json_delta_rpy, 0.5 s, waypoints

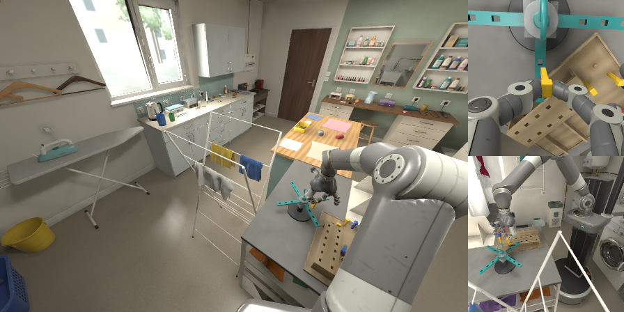R 617 -184 1069, 5 -6 -100, 26 -96 7, 7, tips 0 -15 175, 30 96 176, 0 15 177, -30 94 177. Base. Camera 27 170 1739, 80 12 -58, 14 -99 0

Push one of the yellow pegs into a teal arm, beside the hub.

{"arm": {"position": {"x": 4.5, "y": 5.7, "z": -19.5}, "rotation": {"roll": 0.2, "pitch": -0.1, "yaw": 0.0}, "grip": 0.00, "thumb": {"thumb_x": 0.0, "thumb_y": 28.4, "thumb_z": -15.3}, "index": {"index_x": 0.0, "index_y": 0.3, "index_z": -0.1}, "middle": {"middle_x": 0.0, "middle_y": -43.8, "middle_z": -27.7}, "ring": {"ring_x": 0.0, "ring_y": 0.7, "ring_z": -0.4}}, "base": {"forward": -0.6, "left": 0.0, "turn_left": 0.0}}
